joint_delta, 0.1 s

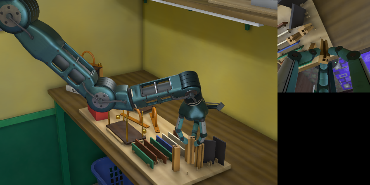R joints 19 37 69 37 -88 117, 595 -109 174, 1 0 -100, -66 -75 0, 22, tips 0 -17 152, 18 10 152, -17 10 152. Torso joints 766. Base. Camera 102 -1093 813, 27 88 -39, 95 -30 -1

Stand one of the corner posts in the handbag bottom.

R486509596502414569485t500508496i489493495m510494495
